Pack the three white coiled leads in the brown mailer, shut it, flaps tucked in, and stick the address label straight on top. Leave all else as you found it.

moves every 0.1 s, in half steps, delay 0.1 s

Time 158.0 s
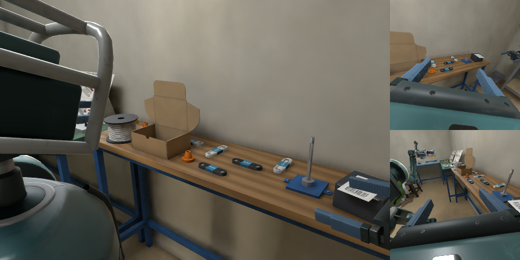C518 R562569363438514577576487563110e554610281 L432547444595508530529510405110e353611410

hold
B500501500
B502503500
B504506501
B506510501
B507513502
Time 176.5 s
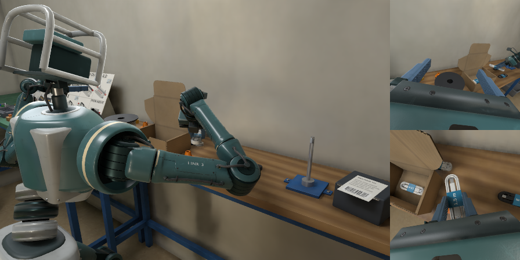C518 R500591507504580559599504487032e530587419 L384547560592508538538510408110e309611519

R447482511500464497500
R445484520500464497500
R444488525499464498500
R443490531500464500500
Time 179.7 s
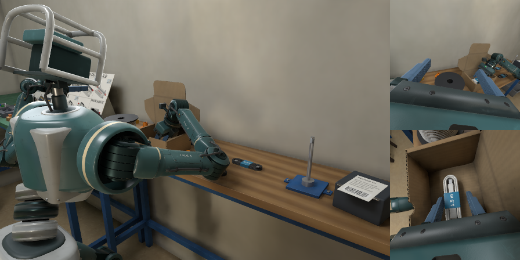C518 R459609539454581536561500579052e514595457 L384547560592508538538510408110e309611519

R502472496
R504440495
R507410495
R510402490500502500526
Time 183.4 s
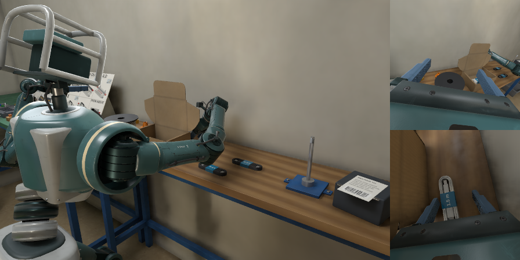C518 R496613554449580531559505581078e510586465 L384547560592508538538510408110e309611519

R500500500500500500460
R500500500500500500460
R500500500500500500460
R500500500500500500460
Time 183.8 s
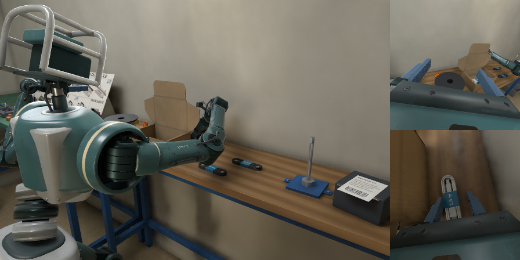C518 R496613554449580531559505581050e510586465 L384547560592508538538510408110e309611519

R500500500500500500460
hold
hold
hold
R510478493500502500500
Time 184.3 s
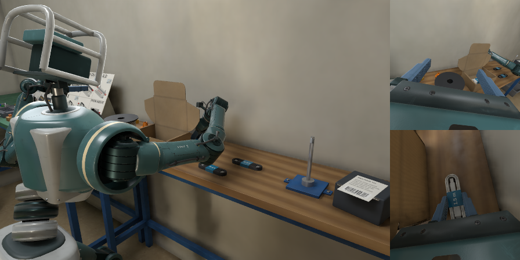C518 R496613554449580531559505581033e510586465 L384547560592508538538510408110e309611519

R523456484
R537442473
R549446462
R563448450500500500500
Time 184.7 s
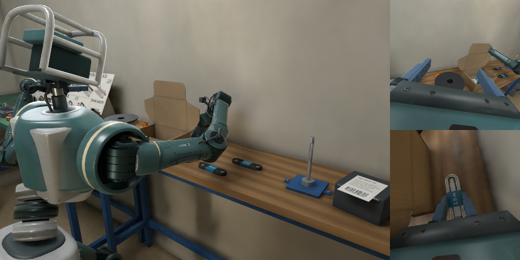C518 R501605551450580532560505580033e513582463 L384547560592508538538510408110e309611519

R576448441
R582448436
R577450433
R562452421500500500500e528492453
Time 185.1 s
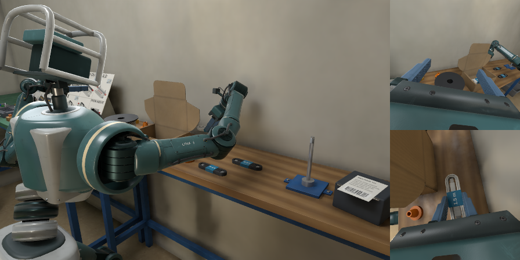C518 R516594539450580532560505580033e519577456 L384547560592508538538510408110e309611519

R539456410e534500431
R500468404502502499500e542510404
R461480407
R428492424499500496500
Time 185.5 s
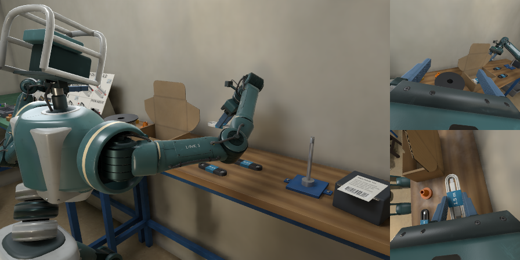C518 R524585521451580534560504580033e526576441 L384547560592508538538510408110e309611519

R410498449497502492500
R396498488497502492500
R389496520497500495500
R389496540
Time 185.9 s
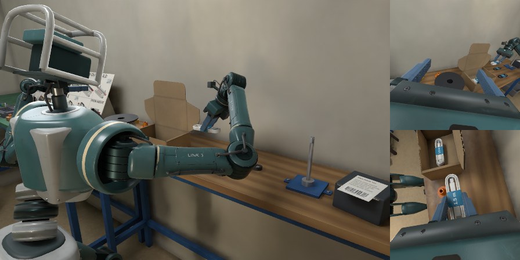C518 R507584510456583534562501578033e529580429 L384547560592508538538510408110e309611519

R390496546502500499500
R394500551
R397504556504500502500
R403510564503500505500
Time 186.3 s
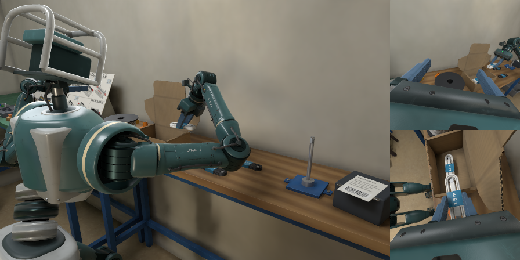C518 R484583519457584533562500579033e526579442 L384547560592508538538510408110e309611519

R411512568505500507500
R425510563506500505500
R440506550505500504500
R467502529504500502500
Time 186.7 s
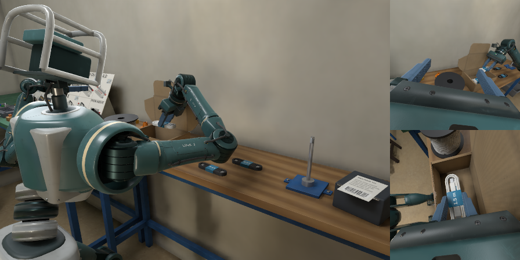C518 R465586533454581535561500579033e518580456 L384547560592508538538510408110e309611519

R490500510
hold
hold
R498522501
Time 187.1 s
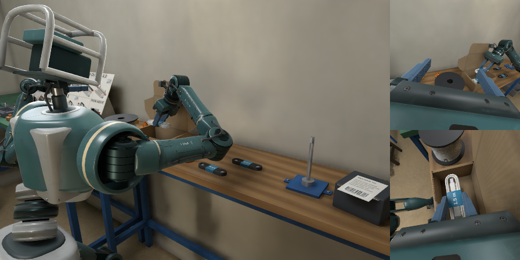C518 R460586536453580537561500579033e516580459 L384547560592508538538510408110e309611519

R495546503
R495562506
R493566507
R493560505500502500500
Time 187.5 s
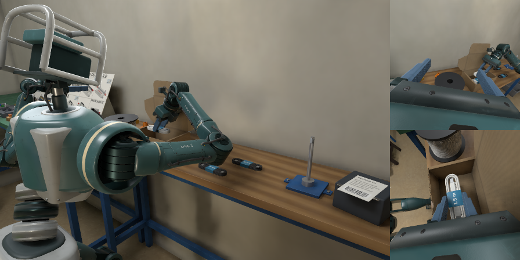C518 R460594537453580537561500579033e516584458 L384547560592508538538510408110e309611519

R495548503
R498534501
R500526500
R500514500
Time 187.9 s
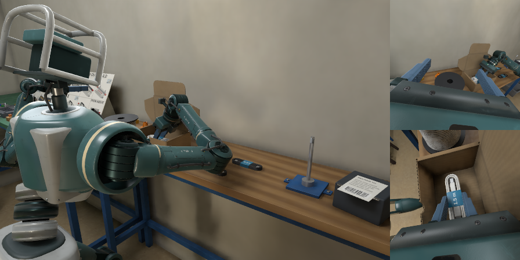C518 R459605538454580537562500578033e516590456 L384547560592508538538510408110e309611519

R500506500500500500520
hold
R500506500
hold
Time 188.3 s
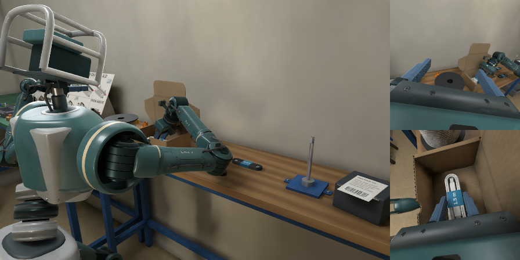C518 R459606538453580537562500578042e516591456 L384547560592508538538510408110e309611519

hold
hold
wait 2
R503472498
R507442495
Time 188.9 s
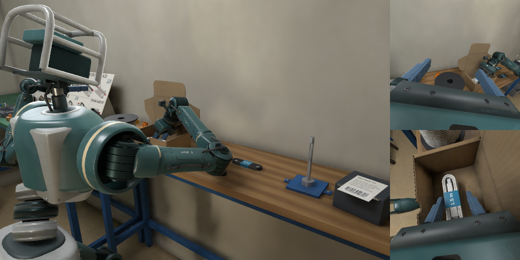C518 R459606538453580537562500578053e516591456 L384547560592508538538510408110e309611519

R507412493
R510404486
R520412466501504502500
R529434445501506502500
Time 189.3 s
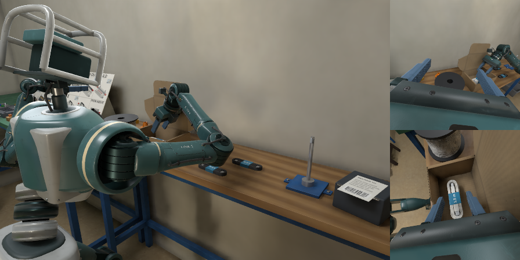C518 R460590536454580537562500578053e517582458 L384547560592508538538510408110e309611519

R532466438501506502500
R525488445501506502500
R514500468
R506500488
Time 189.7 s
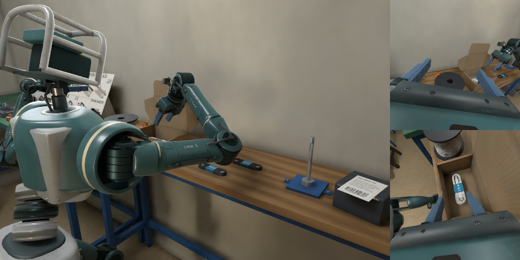C518 R466581525454579540566500575053e523580449 L384547560592508538538510408110e309611519

hold
hold
B499501500
B493505500
B482513501
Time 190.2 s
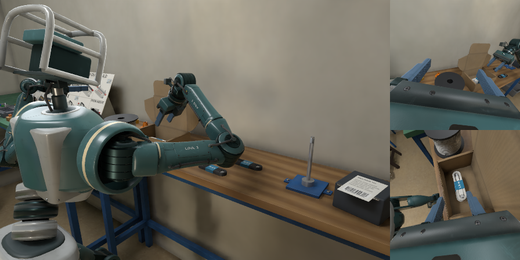C518 R467581523454579540566500575053e523580447 L384547560592508538538510408110e309611519

B470521502
R494498499 B463526502
B462527502
B468523502
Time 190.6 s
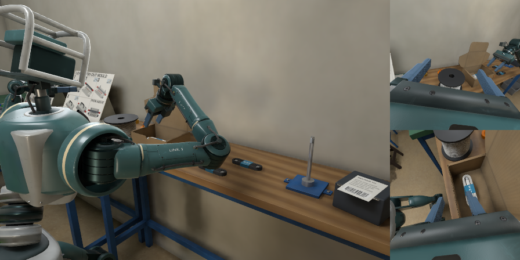C518 R454581520454579540566500575053e510580444 L370547557592508539538510408110e295611516

B478516501
B490507500
hold
hold
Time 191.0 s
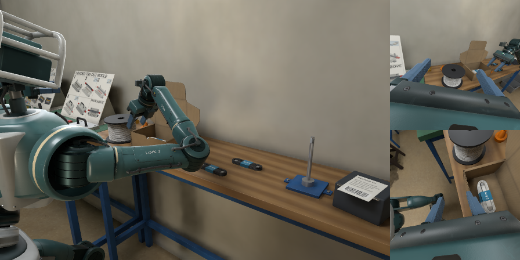C518 R441581517454579540566500576053e498580441 L357547553592508539538510408110e283611512

hold
hold
hold
R533492494500502500479 L531524512502512496460
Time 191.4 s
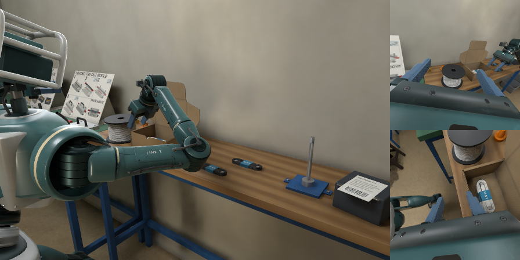C518 R442581517454579540566500576053e499580442 L358547553592508539538510408110e284611512

R568484488501506502500 L562548525505526494460
R593478485501508502500 L579556535505534497460
R602476481501508502500 L583554537504534499460
R606472480501508502500 L585550540505534504460
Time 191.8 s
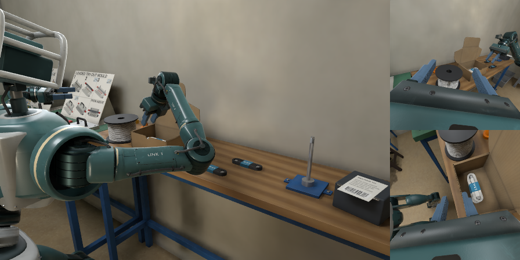C518 R456578514455579542569500573032e501579436 L371556558598504521521511403083e286614513

R608474482501510502500 L585548540503534508460
R608474482500510500500 L582544535502532513462
R605474482500508500500 L575540530501530519500
R594476484503508500500 L562532522501524522500
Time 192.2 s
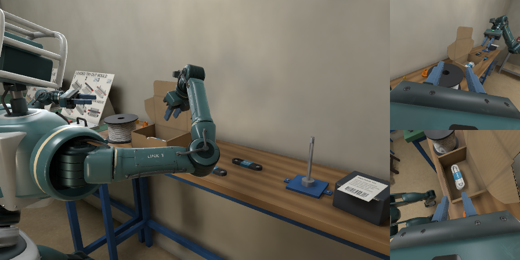C518 R479572510457578546573500568032e504576427 L388566566599511497495513401047e288605525

R585480488503508500500 L550524516502516523500
R576482500500508500500 L543520511502512523500e521442544
R570486519500508500500 L538514512502510523500e541476544
R564492538500508500500 L540512511502510523500e561500547
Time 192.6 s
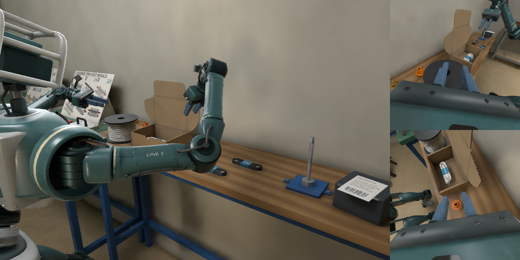C518 R497568509459577549577500564032e505573425 L399571568595527484480512403032e292590536

R554496548500506500500 L547508511501508526500e576502551
R540496553500506500500 L556504514502508530500
R524500544 L564498518502508533500
R510500525502502499500 L571492520503510535500
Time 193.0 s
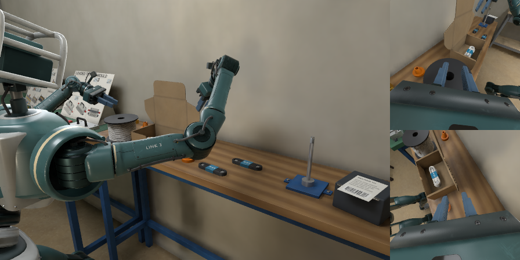C518 R507567519461577551580501561032e503567434 L410572571586546478471509405032e308590547

R503502508502502499500 L577486521503510535500
R500500500 L582484522506510535500e626430533
L582482522504508534500
L580480522505508531500
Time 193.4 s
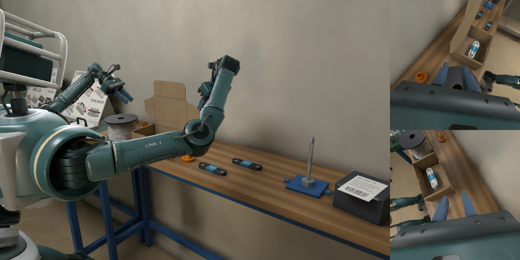C518 R508567521462577551580500560032e502566436 L426569576569567474462503407032e334579556

L562484515505506524500
L530492508
L505498504
L498500501
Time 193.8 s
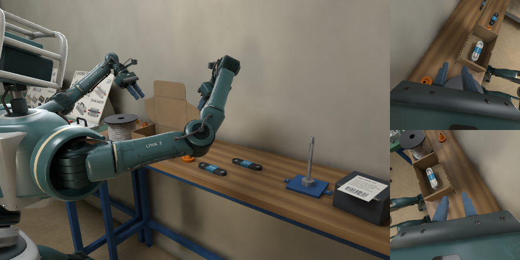C518 R508567521462577552580500560032e502566436 L436567578558577473459499409032e354566556

hold
hold
hold
R501500502
hold
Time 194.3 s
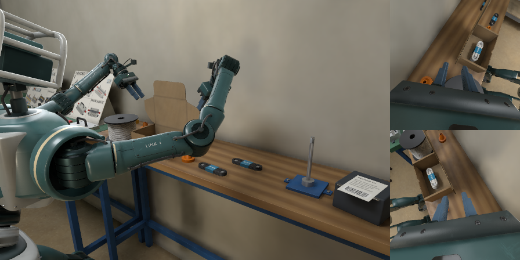C518 R508567521462577551580500560032e502566436 L436567578559576473459500409032e354567556

hold
hold
R490514507500492500500 L510514490501508502500
R482528516500486500500 L520530483501516502500
R476538522500484500500 L527538479500520500500
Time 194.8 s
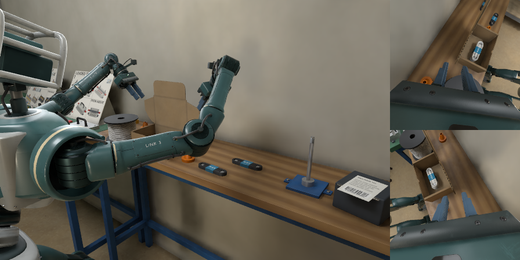C518 R507568521461577551579500561032e501566437 L437567578558577473457500409032e354567556

R476538522500484500500 L524536478500518500500
R477536519500484500500 L522534479500516500500
R478534518500486500500 L523534484500512500500
R480530517500490500500 L521532485500510500500
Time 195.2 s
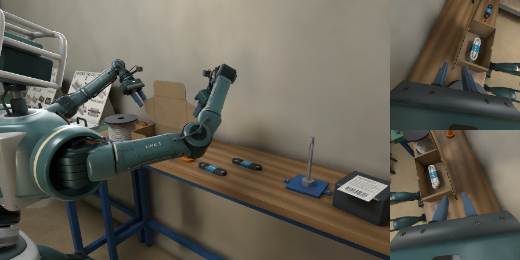C518 R502576526455577546571500570032e500569441 L442575573554577465446500416032e359570555

R483526514500492500500 L518528487500510500500
R490516510500494500500 L511516492
R497506502
hold
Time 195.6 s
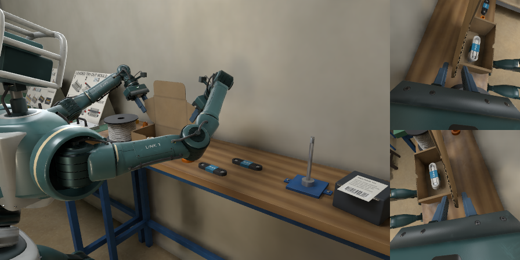C518 R499581529452577543566500575032e498572443 L446581571551577461440500420032e362572554

R502500499500500500468 L498498501500500500468
hold
L500500500
hold
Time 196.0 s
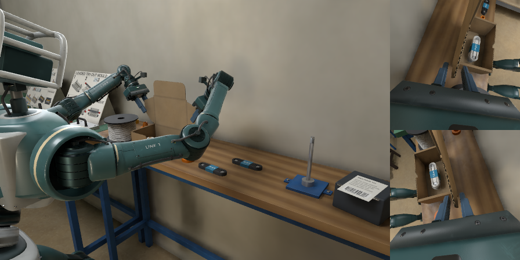C518 R499581528452577543566500575023e498572443 L446581571551577461440500420032e362572554

hold
hold
hold
hold
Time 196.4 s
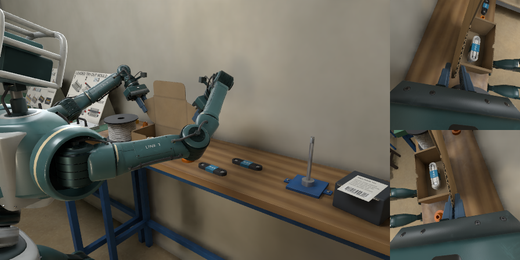C518 R499581528452577543566500575002e498572443 L446581571551577461440500420017e362572554

hold
hold
hold
hold
R496500498500514500500 L498500497500488500500
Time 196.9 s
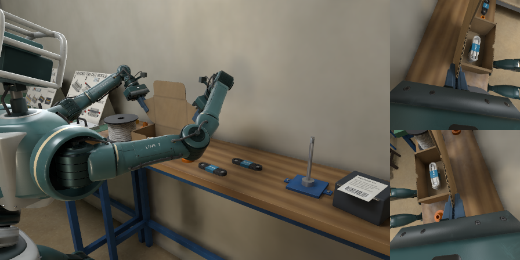C518 R499581528452577542566500575002e498572443 L446581571552577462440500420002e361572554

R493500493502526499500 L495500493500474500500
R490500490502532499500 L493500487500466500500
R490500493502536499500 L493498487500464500500
R490500493500536500500 L493498487500464500500
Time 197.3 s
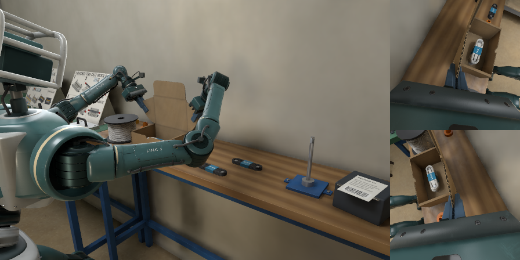C518 R498581527459576550577499564002e501575437 L445581569557577470453501412002e355576556

R487500492502536499500 L495498486499464498500
R488500494502536499500 L497500485499464498500
R488500494503536500500 L497498485500464500500
R488500497501536502500 L500500486500464500500
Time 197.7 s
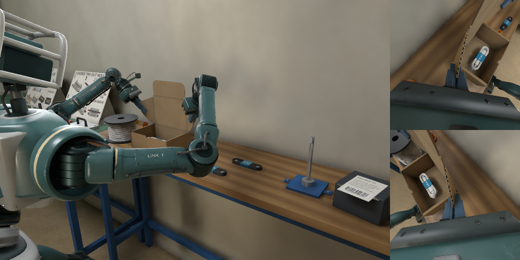C518 R495581526474576560591498542002e504578429 L444581567564576487478502402002e347578556

R486500498500538500500 L500500486499464498500
R486500498500536500500 L500500486499464498500
R486500498503536500500 L501500484499464498500
R486502498503536500500 L502500486499464498500
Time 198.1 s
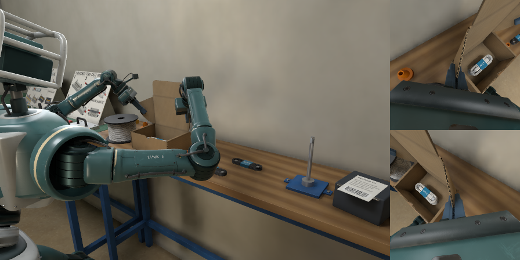C518 R492581525491575565599498515002e505578425 L443581564566575505505502400002e343579557

R486500500501536502500 L502500486499464498500
R486500500501536502500 L505500487497464500500
R487500502501536502500 L505500487499464498500
R485502503503534500500 L505500487499466498500
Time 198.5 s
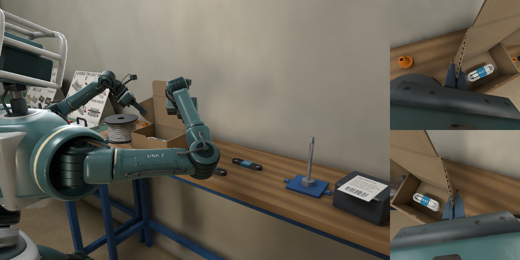C518 R490581525509575566599498488002e504577426 L444581561563574523532502405002e345577557

R485502503503534500500 L505500487499466498500
R486502505503536500500 L508502487499464498500
R486500505501536502500 L510500486497464500500
R486500505501536502500 L511500487497466500500
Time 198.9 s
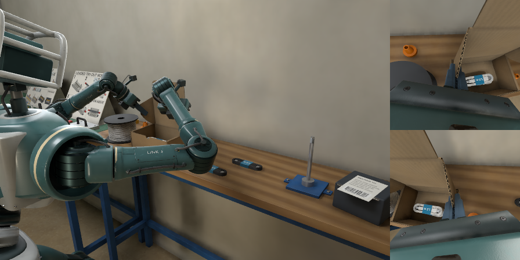C518 R487582525526574562593499462002e503576432 L445581558556573539556502417002e351576556

R486502508503534500500 L509502489498466497500
R486504508506532498500 L509504489501468494500
R486504505509528496500e489494523 L506504488504472492500e528490495
R488510497517516490500e499492498 L500510486512484486500e503490500
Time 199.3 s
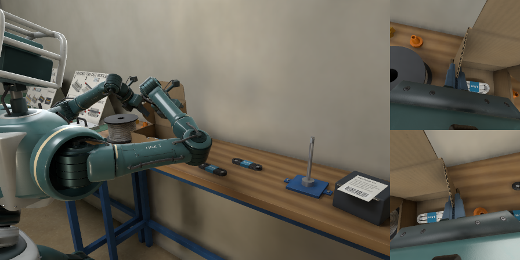C518 R484582526542573554579500439002e500574441 L447581556545572553576500435002e359574555

R489516491526504481500e511506477 L494514485522494479500e476504505
R489518488528498477500 L491518484527500479500
R490520490528498477500 L491520487527502479500
R490522490528500477500 L492522489527502479500e472516505
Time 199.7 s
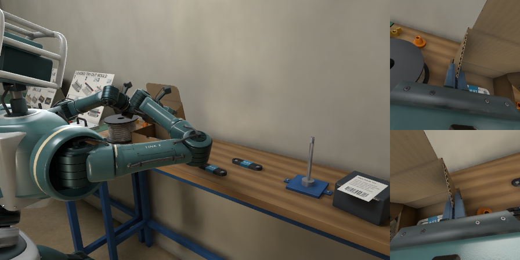C518 R482584525554557562575501433002e501575438 L446584553549557566581499441002e357574555

R491522491528500477500e506514481 L493522487527502479500e478504503
R491518494523498481500e508484484 L495518489522502482500e482498503
R489514498518498484500e507432493 L499514488517502486500e493460505
R493510497513498488500e501404502 L499512491512502489500e497426502
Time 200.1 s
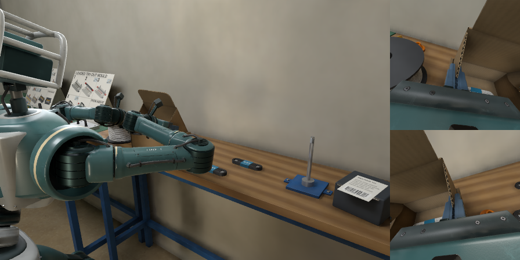C518 R480588523561535571575503434002e502577434 L444587551557534575580498440002e353576556

R496506498e497432502 L499506496e502440499
Le496472501
hold
hold
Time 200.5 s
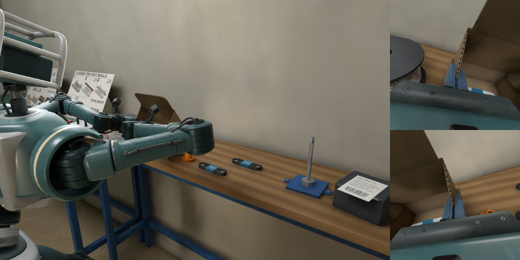C518 R480590522563528573575503434002e502564434 L443589551558527577580497440002e353566556

L500502497498502501520
hold
hold
L501500502
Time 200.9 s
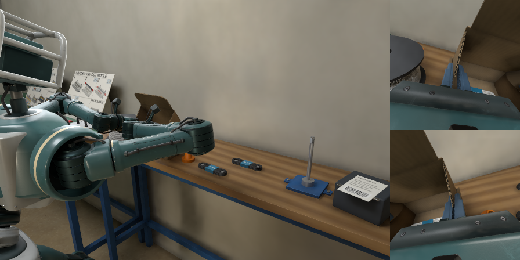C518 R480590522562527573576503435002e502564434 L444589550559527576580497440015e353565556

L498498497495500503500
L484496482485500510500
L474494467477500516500
L468492459472502520500
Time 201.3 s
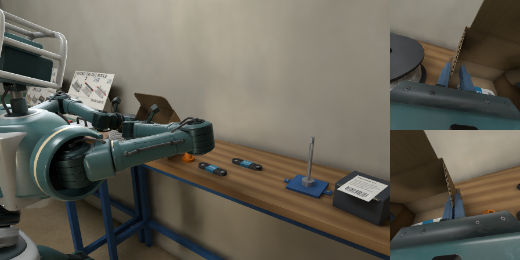C518 R480590522562528573576503435002e502564434 L442589549558533575580497440022e353565556

L469490460472504523540
L469484470476512522540
L473476487481520518540
L479472505486528515540
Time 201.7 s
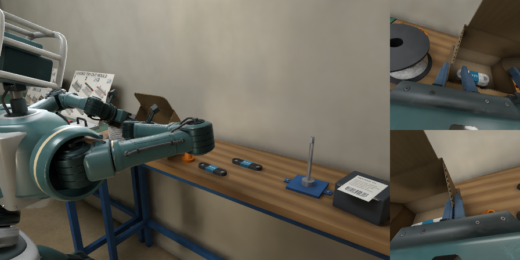C518 R480590522562528573576503435002e502564434 L436586541554555564577498437034e350560556

L483466514490532514540
L484466519494534512540
L486464518495536511534
L487464519495536511500
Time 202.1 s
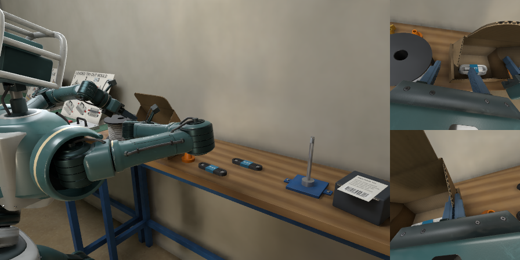C518 R480590522562528573576503435002e502564434 L431580543559565547562500421070e336559556

L488464521494536512500
L492466523494534512500
L497466524495536511500e485492496
L505464524497536510500e499490498
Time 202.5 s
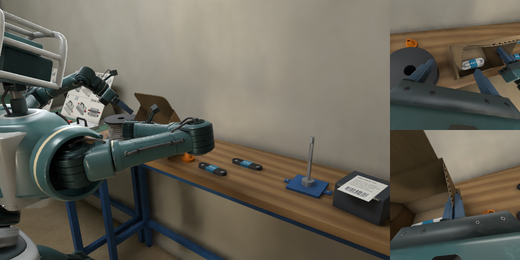C518 R480590522562528573576503435002e502564434 L429573547563572528539501408095e327558555

L511464526499536508500e513490501
L517466527500536510500
L521466529501536509500
L525466531501536509500
